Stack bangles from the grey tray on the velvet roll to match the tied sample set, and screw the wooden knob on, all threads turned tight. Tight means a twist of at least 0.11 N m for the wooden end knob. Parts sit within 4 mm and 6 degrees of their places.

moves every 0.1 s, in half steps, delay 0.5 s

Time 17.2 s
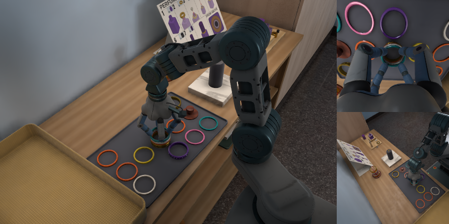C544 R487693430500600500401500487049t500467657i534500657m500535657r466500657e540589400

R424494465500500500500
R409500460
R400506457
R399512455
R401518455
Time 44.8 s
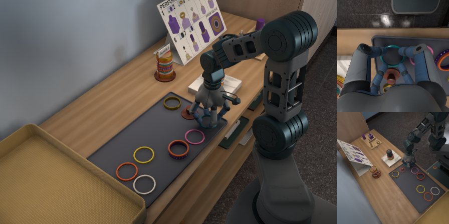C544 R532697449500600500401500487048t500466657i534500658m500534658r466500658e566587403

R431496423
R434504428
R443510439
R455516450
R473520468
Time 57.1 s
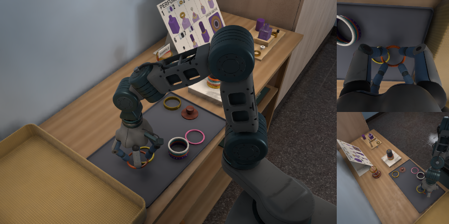C544 R474689403499600500401500487048t500468657i534500658m500535657r467500658e535588390

R556512529
R535518518
R517520508
R507516503
R500510500
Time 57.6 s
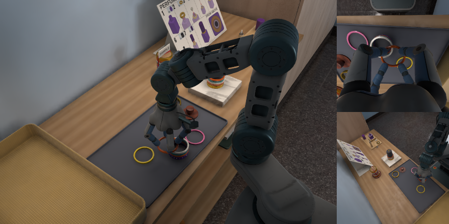C544 R498688415499600500401499487048t500468657i534500658m500535657r467500658e556586391

hold
hold
hold
Rt500510496i484500493m500486495r518500493
Rt500499498i497500497m500498498r504500497
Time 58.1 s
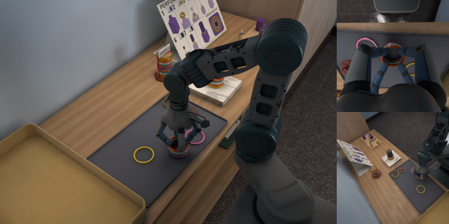C544 R503692417500600500401500487048t500468657i534500658m500535657r467500658e557586392

Rt500487500i511500499m500511500r489500499
Rt500482501i517500500m500515501r483500500
Ri517500501m500515501r482500501
Ri510500501m500509501r490500501
Rr496500500
Ri501500500m500501500
hold
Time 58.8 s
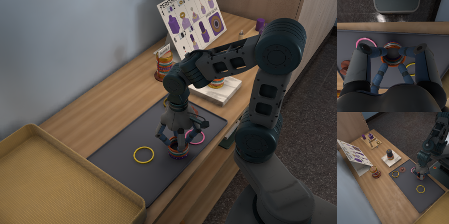C544 R503692417500600500401500487066t500457657i541500657m500542657r459500657e557586392

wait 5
R500504500
R500514500
R502526499
R502538499
R501540502e480502522
R501534502e483504522
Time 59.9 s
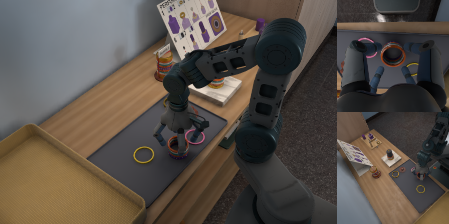C544 R503692417500600500401500487082t500450658i551500657m500550657r449500657e557586392

R503522501e490502514
R499514498e494502509
hold
R501502502
hold
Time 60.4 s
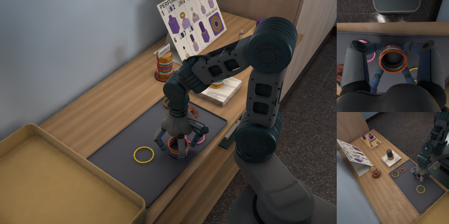C544 R503701417500600500401500487082t500450658i551500657m500550657r449500657e552587396

hold
Rt500512500i488500500m500488500r512500500
hold
Rt500501500i498500500m500498500r502500500
Rt500503499i495500499m500495499r505500499
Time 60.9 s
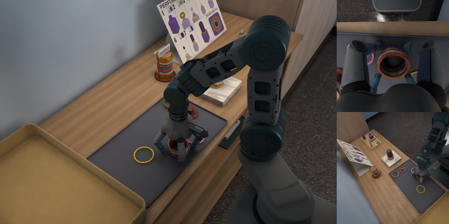C544 R503703417500600500401500487082t500450658i551500657m500550657r449500657e551587397

Rt500506497i490500497m500489497r509500497
Rt500509498i487500497m500487497r513500497
Rt500507498
Rr511500497
hold
hold
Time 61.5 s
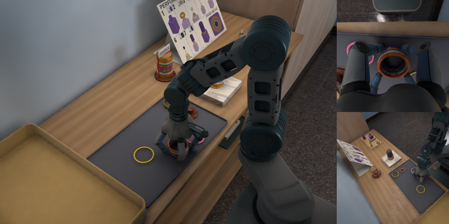C544 R503703417500600500401500487067t500457657i543500657m500543657r457500657e551587397

hold
R500496500
R500488500
R500480500
R501466502
R503448505
R509432518
R519422535
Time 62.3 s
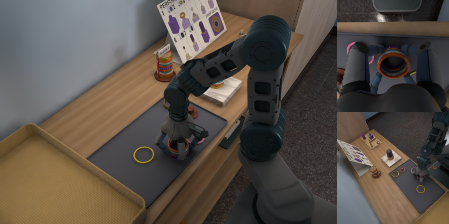C544 R503702417500600500401500487065t500458657i542500657m500542657r458500657e551587397

R528422553
R537428567
R542438578
R545446583
R547452586
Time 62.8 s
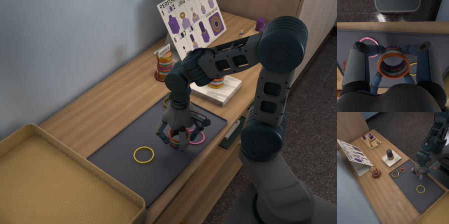C544 R505687421500600500401500487065t500458657i542500657m500542657r458500657e562586393

R550456587
R549462590
R550468591
R550472591
R550474591
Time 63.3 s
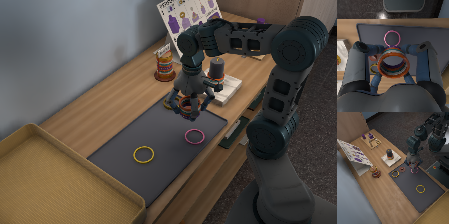C544 R517670443500600500401500487065t500458657i542500657m500542657r458500657e568586395

R550476591
R551480593
R551486593
R551490593
R546494585
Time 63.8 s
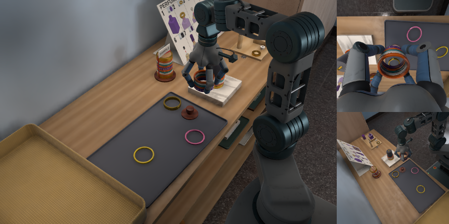C544 R529662465500600499401500487065t500458657i542500657m500542657r458500657e567587404

R538500573
R528506556
R520510539
R512510523
R505508511
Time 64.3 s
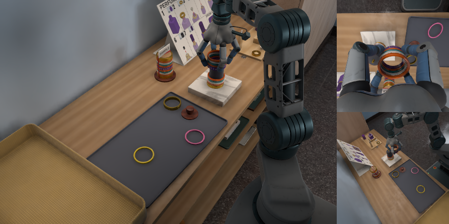C544 R543658489500600499401500487065t500458657i542500657m500542657r458500657e567593421

R500506504
hold
hold
hold
R495502508
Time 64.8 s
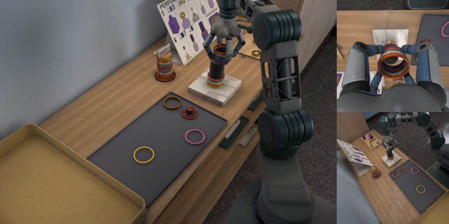C544 R548660498500600500401500487065t500458657i542500657m500542657r458500657e567597429

R489506516
R483522522
R483538522
R490552514
R496558505
R500560500e510508505
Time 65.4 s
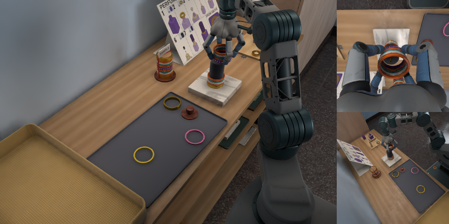C544 R548661499500600500401500487065t500458657i542500657m500542657r458500657e566598430

R500558500e510508508
R502548499
R499534498
R500522500
R501512502
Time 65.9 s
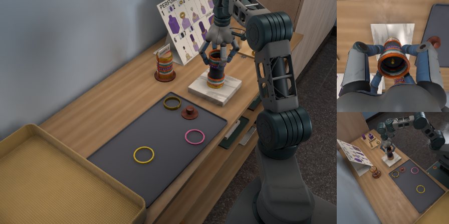C544 R545673503500600500401500487065t500458657i542500657m500542657r458500657e565602434

R500504500
hold
Rt500506499i489501497m500488496r510501497
hold
hold
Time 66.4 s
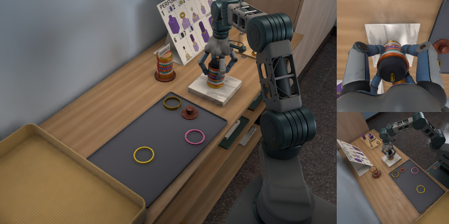C544 R545684503500600500401500487065t500458657i542500657m500542657r458500657e565603436

R500500500t500503499i494501499m500494499r505501499
Rt500501500i501500500m500500501r500500501
Rt500498500i502500500m500502500r498500500
Rt500496500i504500500m500504500r496500500
Rt500493500i507500500m500507500r493500500
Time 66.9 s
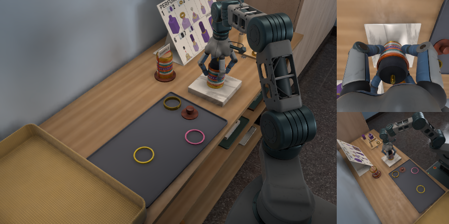C544 R545684503500600500401500487065t500458657i542500657m500542657r458500657e565603436

Rt500494500i506500500
Ri504500500m500504500
hold
hold
hold
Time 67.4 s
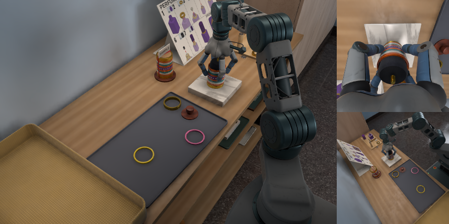C544 R545684503500600500401500487072t500455657i546500657m500546657r455500657e565603436

R500496500
R500490500
R500480500500496500500
R500470500500492500500
R500458500500484500500
R500446500500474500500
R499438498500466500500
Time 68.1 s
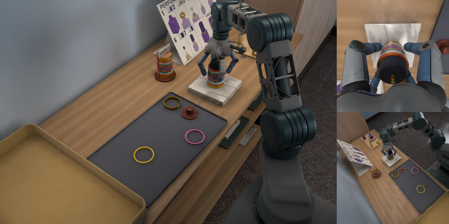C544 R545683503500600500401500487081t500450657i550500657m500550657r450500657e565603435

R498432497500464500500
R489436493500464500500
R475448487500464500500
R458464479499464498500
R444482471497462499500
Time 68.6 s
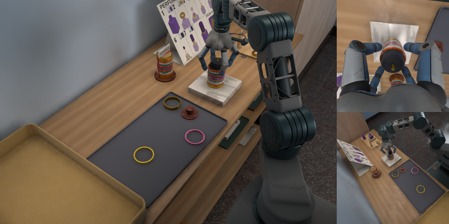C544 R545671503500600500405500469081t500450657i550500657m500550657r450500657e565601434

R437500466500462500500
R433514464500464500500
R432522462500464500500
R433528464500464500500
R436534465500464500500e482504490
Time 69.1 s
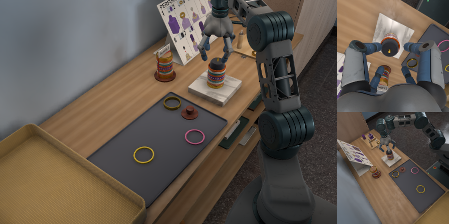C544 R538659500500600500419500442081t500450657i550500657m500550657r450500657e562600431

R438538465500464500500
R442544468498464501500
R443548469498464501500
R446550470500462500500
R450554472501462502500
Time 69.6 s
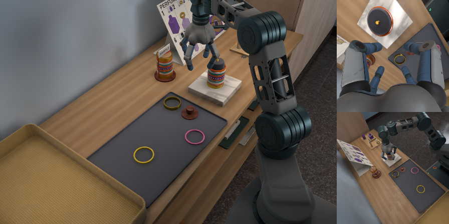C544 R521664490500600500443500418081t500450657i550500657m500550657r450500657e555599427

R457552477501464502500
R469550484500464500500
R478544488500464500500
R486538492501468502500
R492528495501474502500
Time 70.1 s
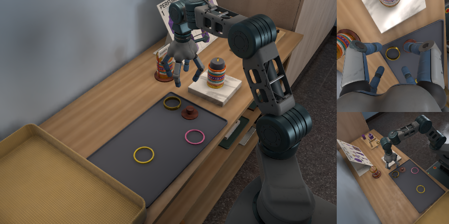C544 R506677482501600500474500404081t500450657i550500657m500550657r450500657e549601426

R496520498500480500500
R497514499500488500500
R499510498
hold
hold
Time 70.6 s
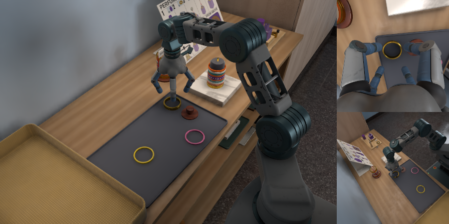C544 R499689478500600500507500400081t500450657i550500657m500550657r450500657e545604427

hold
R501510502
R501520502
R501532502
R500540500
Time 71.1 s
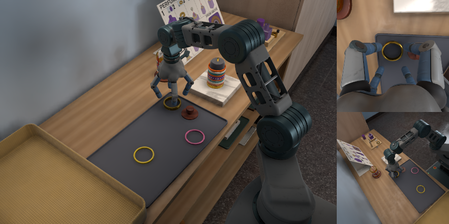C544 R498691478500600500512500401081t500450657i550500657m500550657r450500657e545604427

R500538500
R498528501501500502500
R500518500
R500510500
R500504500
R500502500
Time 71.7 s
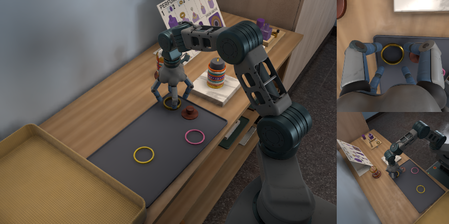C544 R499699478500600500512500401081t500450657i550500657m500550657r450500657e543607429

hold
hold
hold
Rt500511500i488500500m500488500r511500500
Rt500502500i496500500m500496500r504500500
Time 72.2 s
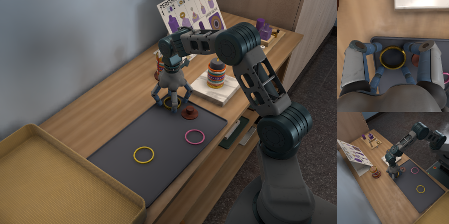C544 R498702478500600500512500401081t500450657i550500657m500550657r450500657e543607430

Rt500505499i491500498m500491498r510500498
Rt500505500i495500500m500495500r505500500
Rt500504500i500500501m500496500r501500500
Rt500499500m500500501r501500500
Rt500501499i494500498m500494498r506500498
Rt500505499i488500497m500489497r511500497
Rt500508498i487500496m500487496r513500496
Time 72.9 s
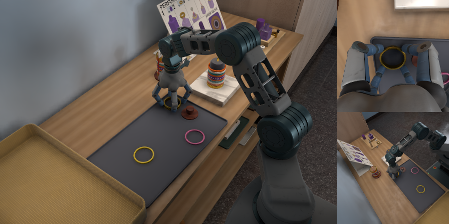C544 R498702478500600500512500401069t500456657i543500657m500543657r457500657e543607430

Ri489500497m500489497r512500497
Rm500489497r512500497
hold
Rt500506499
hold
R500498500
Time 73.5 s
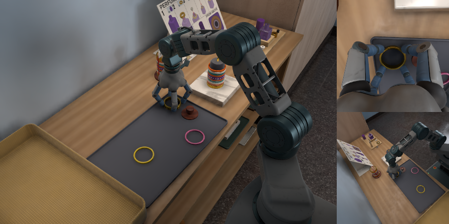C544 R498702478500600500512500401065t500457657i542500657m500542657r458500657e543607430

R500494500
R500488500
R500480500
R502466499
R503448501
R510430505
R522416512
R539412521499502498500
R552414527499504498500
